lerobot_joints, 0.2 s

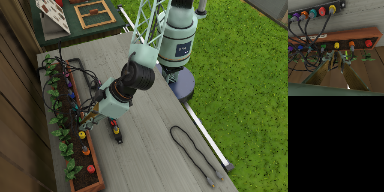R joints 41 47 81 -56 46 105, 653 -810 183, -17 -65 -74, 96 -29 3, 13. Torso joints 49. Camera 1154 -759 930, -57 24 -79, 40 92 0
{"j1.pos": 41.0, "j2.pos": 46.8, "j3.pos": 81.4, "j4.pos": -56.4, "j5.pos": 46.3, "j6.pos": 105.1, "grip.pos": 8, "t1.pos": 48.9}

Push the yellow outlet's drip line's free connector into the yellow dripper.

{"j1.pos": 40.6, "j2.pos": 48.0, "j3.pos": 81.6, "j4.pos": -61.0, "j5.pos": 47.2, "j6.pos": 108.0, "grip.pos": 0, "t1.pos": 48.9}
